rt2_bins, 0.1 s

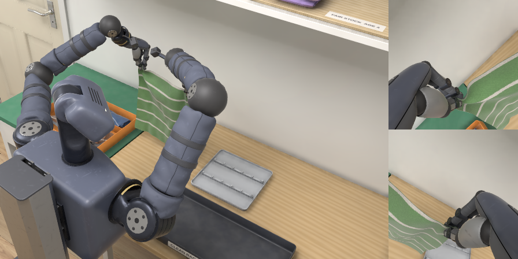R 559 24 354, 5 7 -100, 100 -1 5, 0, tips 17 41 125, 22 50 126, 7 48 126, -12 47 121, -28 50 109. L 582 269 354, 5 -1 -100, -99 15 -5, 0, tips 16 -42 125, 23 -52 126, 7 -47 126, -13 -47 122, -28 -49 109. Camera -444 -703 1183, 64 45 -62, 60 -80 5

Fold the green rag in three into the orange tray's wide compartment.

0 128 128 128 128 128 128 255 128 128 128 128 128 128 128 128 128 128 128 128 128 128 128 128 128 128 128 128 128 254 128 128 128 128 128 128 128 128 128 128 128 128 128 128 128
